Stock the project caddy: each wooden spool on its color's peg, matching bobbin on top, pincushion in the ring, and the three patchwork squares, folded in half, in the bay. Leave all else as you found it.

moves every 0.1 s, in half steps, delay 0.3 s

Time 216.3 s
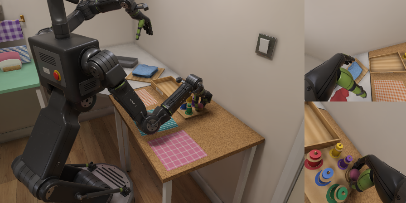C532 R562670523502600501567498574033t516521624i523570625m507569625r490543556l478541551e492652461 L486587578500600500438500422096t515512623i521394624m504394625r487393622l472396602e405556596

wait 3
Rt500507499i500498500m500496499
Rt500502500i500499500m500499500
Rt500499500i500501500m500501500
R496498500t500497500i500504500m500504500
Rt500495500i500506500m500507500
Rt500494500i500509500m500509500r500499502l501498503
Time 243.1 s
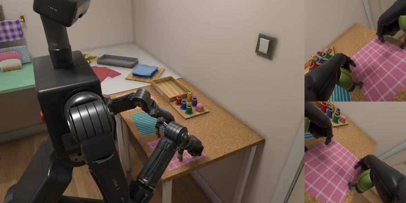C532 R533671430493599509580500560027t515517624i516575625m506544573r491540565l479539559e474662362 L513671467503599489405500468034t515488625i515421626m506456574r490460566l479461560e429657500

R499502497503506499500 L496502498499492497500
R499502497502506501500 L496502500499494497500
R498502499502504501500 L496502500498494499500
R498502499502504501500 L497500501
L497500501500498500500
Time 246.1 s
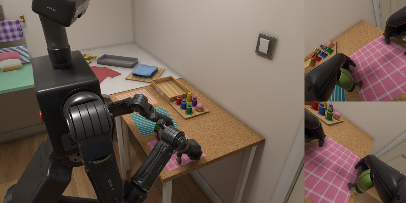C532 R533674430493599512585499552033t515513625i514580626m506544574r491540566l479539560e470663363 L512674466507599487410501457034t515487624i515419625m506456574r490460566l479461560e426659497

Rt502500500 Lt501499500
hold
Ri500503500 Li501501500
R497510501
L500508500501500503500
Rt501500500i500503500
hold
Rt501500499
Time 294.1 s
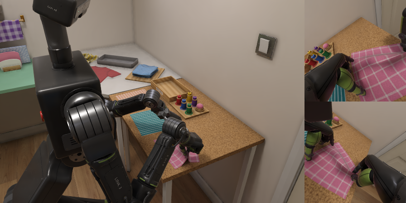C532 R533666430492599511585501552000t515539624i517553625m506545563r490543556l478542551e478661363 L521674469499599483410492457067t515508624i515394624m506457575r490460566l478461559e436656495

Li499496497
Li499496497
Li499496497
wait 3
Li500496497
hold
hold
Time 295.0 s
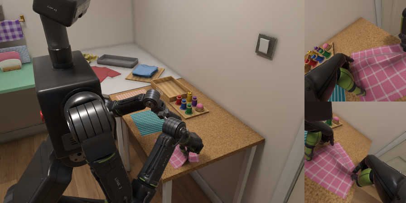C532 R533666430492599511585501552000t515539624i517553625m506545563r490543556l478542551e478661363 L521674469499599483410492457067t515508624i515395624m506457575r490460566l478461559e436656495

Li499496497
Li499496497
Li499496497
Li499497497
hold
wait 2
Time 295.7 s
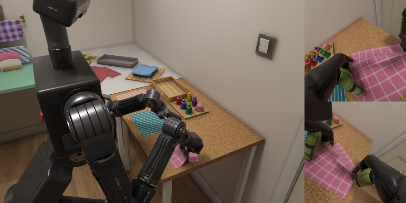C532 R533666430492599511585501552000t515539624i517553625m506545563r490543556l478542551e478661363 L521674469499599483410492457067t515508624i515395624m506457575r490460566l478461559e436656495

L499494502t500489500i500507500e508494508
L499486502t500487500i500512501e511490514
L497484501t500488500e512488516
L497486501t499488500i500515501e510490517
L500490500501500498500t499486500i500515501e508490517
L498492499501502498500t500486500i500514500e506492516
L498496499501502498500t500489500i500511500e502494510
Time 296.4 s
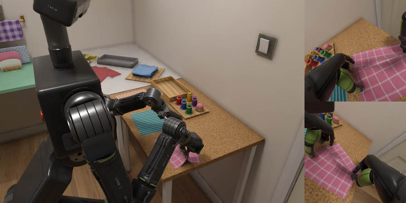C532 R533666431492599511585501552000t515539624i517553625m506545563r490543556l478542551e478661362 L521672469498599483410491457048t515495624i515406625m506457575r490460566l478461559e438654499

L498498499501502498500t501500500i500504500
L498498499502502496500t501495499i501507499m500500499r500500499
Lt500499500i500505500m500499500r500500501
L498500499501502498500t500497500i500505500
L498500499502502496500t500497500i500504500r500500501
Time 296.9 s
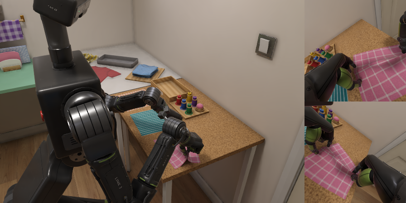C532 R533666431492599511585501552000t515539624i517553625m506545563r490543556l478542551e478661362 L521671469500599484409493458025t515481625i515424626m506457575r490460566l478461559e438653501

L497502501502502496500t501484497i502515497m500500497r500500498l500500498
L497502501502502496500t500496499i500505499m500500499r500500499l501500500
L498504499t499502501i499497501m500500501
L498504499501502498500m500500502r500500501l500500501
L498504499501502498500l500500501
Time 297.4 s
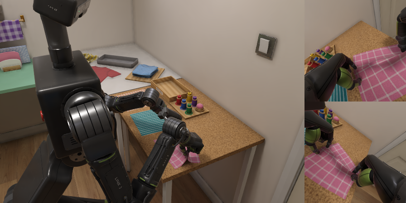C532 R533666431492599511585501552000t515539624i517553625m506545563r490543556l478542551e478661362 L521672469502599486408496460009t516470623i516437624m507456573r490460565l478461558e437654502

Lt500502500i500498500
L497502501501500498500
L497502501
L498502499
hold
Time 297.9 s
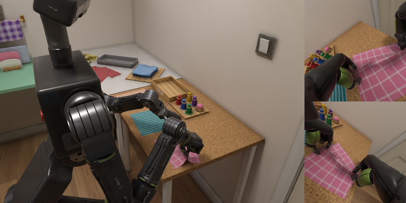C532 R533666431492599511585501552000t515539624i517553625m506545563r490543556l478542551e478661362 L521673469503599486408498461018t515476625i515430626m507456574r490460566l479461560e436654502

hold
hold
hold
hold
hold
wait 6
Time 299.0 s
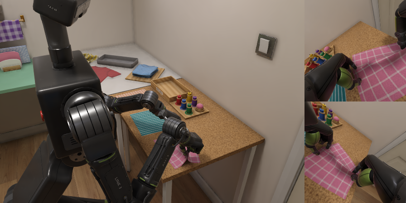C532 R533666431492599511585501552000t515539624i517553625m506545563r490543556l478542551e478661362 L521674469504599487408498461019t515477624i515430625m507456574r490460566l479461560e435654502

hold
hold
hold
hold
hold
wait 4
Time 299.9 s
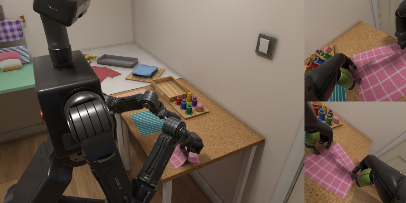C532 R533666431492599511585501552000t515539624i517553625m506545563r490543556l478542551e478661362 L521674469504599487408498461019t515477624i515430625m507456574r490460566l479461560e435654502

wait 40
L498504499502500496500
L496510498502502495500
L495510496
L497510497
hold
L498508499
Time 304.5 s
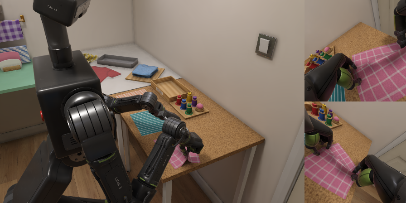C532 R533666431492599511585501552000t515539624i517553625m506545563r490543556l478542551e478661362 L521674469507599488408501462018t515476624i515429625m507456574r490460566l479461560e434654502

hold
Lt501501500
hold
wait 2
Lt501497501i500505500
hold
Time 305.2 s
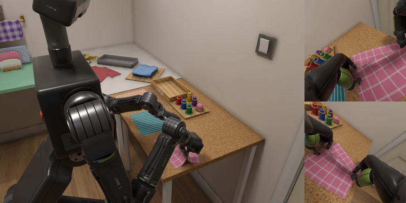C532 R532666430492599511585501552000t515539624i517553625m506545563r490543556l478542551e478661362 L521674469507599488408501462019t514477624i515430625m507456574r490460566l479461560e434654502

L496506498t501496500
Lt500494500i500506500
Li500505500
Lt501494500i501506500
Lt501499500i501506500
Li501506500
Li500506500
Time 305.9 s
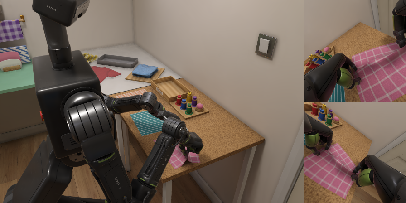C532 R532666430492599511585501552000t515539624i517553625m506545563r490543556l478542551e478661362 L521674468506599487408501462013t514474625i515437626m507456574r490460566l479461560e434654502

Li500506500
Li501506500
L497506501i501506499
Li501507498
Lt501487497i501510496m500500499r500500499l500500499
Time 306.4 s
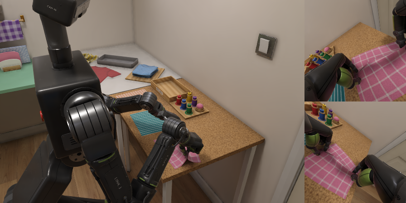C532 R532666430492599511585501552000t515539624i517553625m506545563r490543556l478542551e478661362 L521674468506599487408501462009t514475625i516445626m507456574r490460566l479461560e434654502

L500506500t502476493i503518492m500500497r500500497l500500497
L500506500t504466488i505524486
Li504519488m500500497r500500497
L499506502t504472489i504519488m500500497r500500497l501499498
Lt505471489m500500497r500500497l501499498
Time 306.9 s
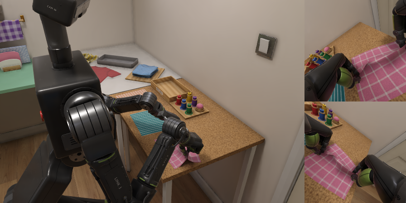C532 R532666430492599511585501552000t515539624i517553625m506545563r490543556l478542551e478661362 L521675468506599487408501462000t514468624i519459622m507456573r490460564l479461558e434655502

Li504519488m500500497r500500497l501499498
Lm500500497r500500497l500500498
L498508504t505471488m500500497l500500498
Lm500500497r500499498l500500498
Lm500500497l500499498
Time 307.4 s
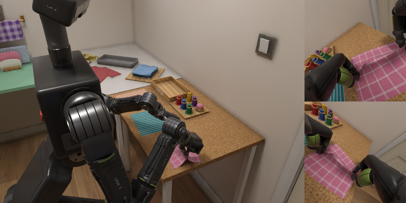C532 R532666430492599511585501552000t515539624i517553625m506545563r490543556l478542551e478661362 L521675468506599487408501462000t513466624i519460622m507456568r491460560l479460555e434655502

Lr499499498
L500506504m500499498r499499499
Lr499499499l500499499
L498508504r500498499
L498508504
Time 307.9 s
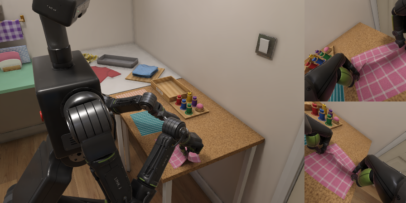C532 R532666430492599511585501552000t515539624i517553625m506545563r490543556l478542551e478661362 L521675468506599487408501462000t512465624i519459622m507455563r490459557l478459552e434655502

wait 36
L500496504503498499500t505476491i503516490m500500501l500500501
L500486504t504490497i500498499m500501505r500501502
L501480503502500495500t504507501i497478504m500501509r500502507l501501504
L501480503503500493500t504514501i497474503m500499508r500502509l501502505
L501486503504500491500i497476502m500500506
L501490503505500489500r500500504
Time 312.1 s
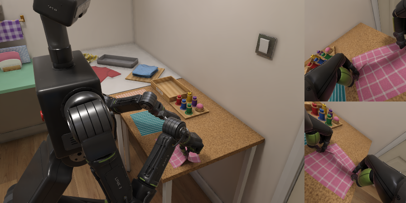C532 R533666431492599511585501552000t516539624i517553625m506545563r490543556l478542551e478661362 L521672469508599489408503461000t513464623i518453623m507456567r490459558l478458552e434654502

L501496503505500489500l500500502
L503498503505500489500m499501501
L501502503505500489500l500500502
L501504503505500489500m500500501
L501506503504500491500l500501501
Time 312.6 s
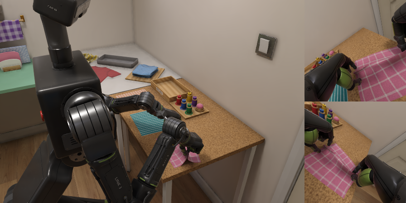C532 R533666431492599511585501552000t516539624i517553625m506545563r490543556l478542551e478661362 L523670470517598493409513462020t515478624i515429625m507456574r490460566l479460558e432655503

L501506503503500493500
L501506503502500495500
L499506502502498496500
L499504502
hold
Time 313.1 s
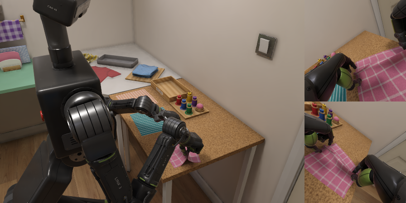C532 R533666431492599511585501552000t516539624i517553625m506545563r490543556l478542551e478661362 L524672471524597497410521462021t515478624i515429625m507456574r490460566l478461559e429656503

hold
hold
hold
L498498499
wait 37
L498500499501500498500
L498500499502502495500
L496502498504502491500
L495504498507500490500
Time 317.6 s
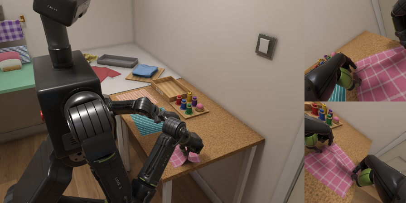C532 R533666431492599511585501552000t516539624i517553625m506545563r490543556l478542551e478661362 L524673471525597497410522462021t515478624i515429625m507456574r490460566l478461559e428656502

L491504496506500492500
L489504495503500493500
L487504494502500495500
L484504493
L482506492t500506501
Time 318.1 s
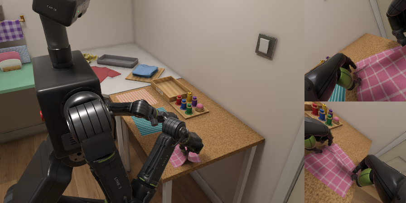C532 R532666430492599511585501552000t516539624i517553625m506545563r490543556l478542551e478661362 L523673470532595501412530463018t515475624i515429625m507456574r490460566l478461559e424657502

L480506491
L480508491t499509502
L480508491500500500500t499510502
L480508491t499512502
L482510492t499514502
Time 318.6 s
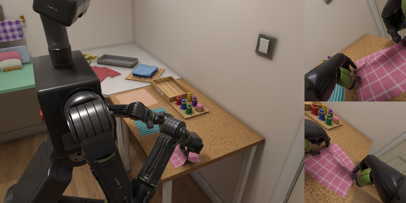C532 R533666430492599511585501552000t516539624i517553625m506545563r490543556l478542551e478661362 L519673468534594502413532464014t516472623i515429625m507456574r490460566l478461559e421658502

L485510493t499516502
L487510494t498517502
L489510495t498519502
Lt498520502
Lt498521502
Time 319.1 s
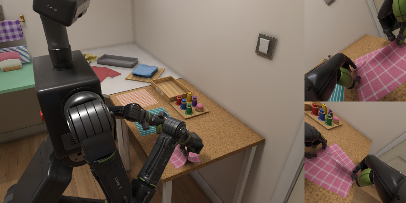C532 R533666430492599511585501552000t516539624i517553625m506545563r490543556l478542551e478661362 L516673467535594502413533464013t516471623i515429625m507456574r490460566l478461559e418658501

Lt498522502
Lt498523502
Lt498523502
Lt498524501
Lt498524501
Lt498526500i500498500
L489512495t498527500
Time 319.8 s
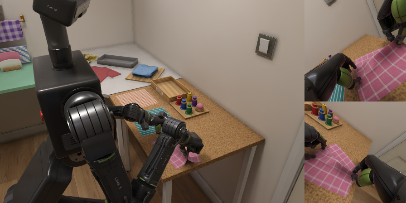C532 R533666430492599511585501552000t516539624i517553625m506545563r490543556l478542551e478661362 L516673467535594502413533464017t516475624i515429625m507456574r490460566l478461559e418658501

L487510494t498527500
L487512494498500505500t498526499
L488512497496500509500
L490514498496500514500t498522499
L493514497492500518500
L495512498490500522500t497517500
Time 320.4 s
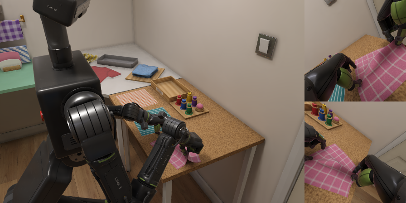C532 R533666430492599511585501552000t516539624i517553625m506545563r490543556l478542551e478661362 L514672466534594500412531463026t515482624i515427625m507456575r490460566l478461559e418659501

L497510501489500524500t498514500
L499510502489502524500t498509500
L499508502490502522500t499504500
L497504501493500516500t499499500
L499502502495500511500t499496500
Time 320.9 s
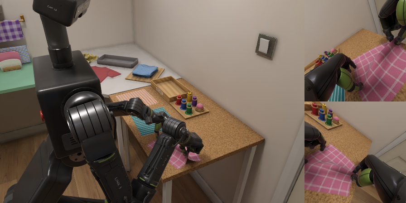C532 R533666430492599511585501552000t516539624i517553625m506545563r490543556l478542551e478661362 L514673466516598493409512461036t515493625i515427625m507456575r490460566l478461559e425658500

L500500500498500505500t499493500
L500500500t500490499
L498502499t501494500i501510499m500500499r500500499
Lt503483498i503522495m500500497r500500497l501500498
L498502499t503474494i504532490
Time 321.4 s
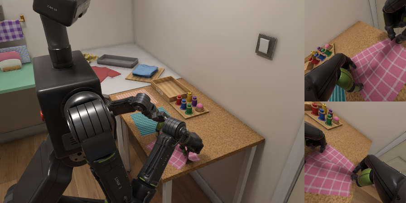C532 R533666431492599511585501552000t516539624i517553625m506545563r490543556l478542551e478661362 L513674466505599487408500461033t514490625i515427625m507456575r490460566l478461559e428657499

L500504500t503473494m500500497r500500497l501499497
Lt501487497i502509498m500500497r500500497
Lt499500501i499499504m500500497l501500498
L498498499t499503501i499496504m500500497r500500497l500500498
Li499496504m500500497l500500498
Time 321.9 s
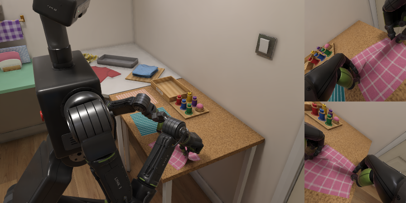C532 R533666430492599511585501552000t516539624i517553625m506545563r490543556l478542551e478661362 L513675466505599487408500461000t516466621i518454618m507456571r490460563l479460556e428657499

Lt499504502m500500497r500500497l500500498
Lt499504502i499498502r500499499l500499499
Lm499500500
Lm500500502r499499502l500500502
L498498499i500500501m500500503r500500503l500501503
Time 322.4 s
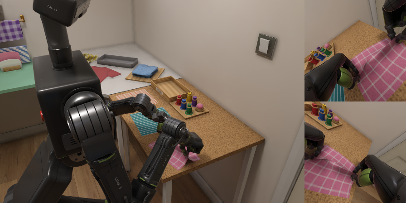C532 R533666430492599511585501552000t516539624i517553625m506545563r490543556l478542551e478661362 L513675466505599487408500461000t516468622i517451623m507456566r490460559l479460553e428657499

Lm500500504r500500503
Lr500500503l500501502
L497498501m500500503l500500502
hold
Lr500501501
Lm500500501
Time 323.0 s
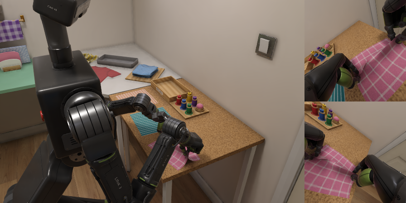C532 R533666430492599511585501552000t516539624i517553625m506545563r490543556l478542551e478661362 L513675466505599487408500461002t515470624i517450625m506456571r490459563l478460557e428657499

hold
Lr500500501l501501501
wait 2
Lm500500501
Lt500504501i499492502
Lt500509501i498481502m500500501r500500501l500500501
L498498499t500512500i498475500m500500501
L500498500t500510500i499476499
Li499480498
Lt500502500i500488498
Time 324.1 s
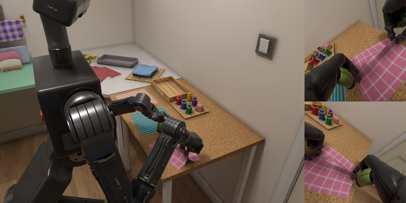C532 R533666430492599511585501552000t516539624i517553625m506545563r490543556l478542551e478661362 L513674466505599487408500461016t515478625i516438626m506456574r490460566l479461559e428657499

Li500498500
Li500504501
hold
hold
Lt500497500i500502500
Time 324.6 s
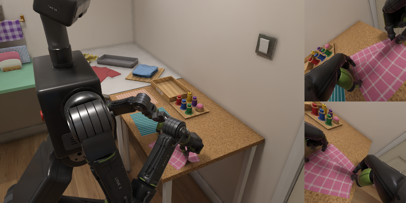C532 R533666431492599511585501552000t516539624i517553625m506545563r490543556l478542551e478661362 L513674466505599487408500461030t515483624i515420625m506456574r490460566l479461560e428657499

Lt501491499i501508499m500500498r500500499l500500499
Lt501485498i501513498m500500497r500500497l501500497
Lm500500497
Lt499507501i499494501m500500502r500500501l500500501
Lm500500502l500500502
Lm500500502
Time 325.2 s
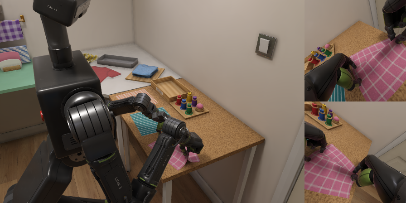C532 R533666431492599511585501552000t516539624i517553625m506545563r490543556l478542551e478661362 L513674466505599487408500461013t516473623i516432624m506456572r490460564l479461558e428657499

Lm500500501l500500501
hold
hold
hold
hold
